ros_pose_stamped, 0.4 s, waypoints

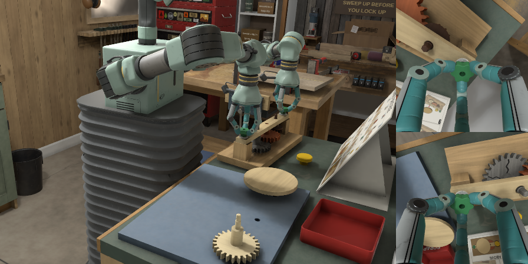R 408 -50 128, 0 0 -100, 77 64 0, 23, tips 0 -19 147, 17 9 146, -17 10 146. L 471 254 128, 0 -1 -100, -80 61 0, 23, tips 0 20 145, 17 -9 145, -16 -10 145. Base. Camera 732 -1208 565, -36 86 -35, 92 40 4
right_pose: {position: {x: 0.4084, y: -0.0500, z: 0.1283}, orientation: {x: -0.427, y: -0.904, z: 0.002, w: 0.000}}
right_gripper: {position: 0.0228}
right_thumb: {thumb_x: 0.0000, thumb_y: -0.0191, thumb_z: 0.1466}
right_index: {index_x: 0.0168, index_y: 0.0095, index_z: 0.1461}
right_middle: {middle_x: -0.0173, middle_y: 0.0098, middle_z: 0.1461}
left_pose: {position: {x: 0.4707, y: 0.2535, z: 0.1283}, orientation: {x: 0.444, y: -0.896, z: 0.003, w: 0.001}}
left_gripper: {position: 0.0226}
left_thumb: {thumb_x: 0.0000, thumb_y: 0.0200, thumb_z: 0.1450}
left_index: {index_x: 0.0168, index_y: -0.0090, index_z: 0.1450}
left_middle: {middle_x: -0.0162, middle_y: -0.0096, middle_z: 0.1450}
base: {forward: 0.0000, left: 0.0000, turn_left: 0.000}

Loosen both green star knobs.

right_pose: {position: {x: 0.4082, y: -0.0497, z: 0.1297}, orientation: {x: -0.496, y: -0.868, z: -0.001, w: 0.000}}
right_gripper: {position: 0.0310}
right_thumb: {thumb_x: 0.0000, thumb_y: -0.0235, thumb_z: 0.1469}
right_index: {index_x: 0.0209, index_y: 0.0120, index_z: 0.1465}
right_middle: {middle_x: -0.0214, middle_y: 0.0124, middle_z: 0.1464}
left_pose: {position: {x: 0.4706, y: 0.2532, z: 0.1302}, orientation: {x: 0.373, y: -0.928, z: -0.001, w: 0.002}}
left_gripper: {position: 0.0309}
left_thumb: {thumb_x: 0.0000, thumb_y: 0.0252, thumb_z: 0.1455}
left_index: {index_x: 0.0205, index_y: -0.0112, index_z: 0.1456}
left_middle: {middle_x: -0.0205, middle_y: -0.0118, middle_z: 0.1454}
base: {forward: -0.0001, left: 0.0001, turn_left: 0.000}
